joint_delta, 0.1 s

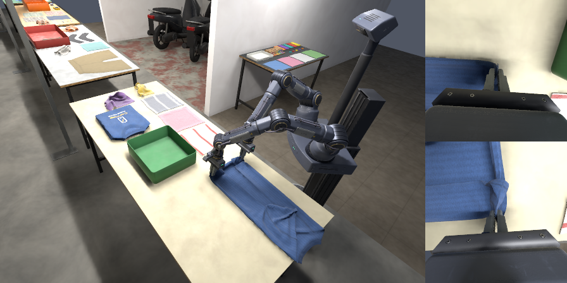R joints -34 70 -7 83 -18 31 6, 493 82 45, 11 9 -99, 64 -77 0, 4. L joints -2 74 -14 48 -15 53 46, 676 231 46, 10 9 -99, 63 -77 -1, 7. Torso joints 586. Base. Camera 744 1139 1045, -4 -76 -64, -100 -1 8

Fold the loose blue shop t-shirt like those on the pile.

R493497498504500499505496 L502491501513500492498499 B500500500
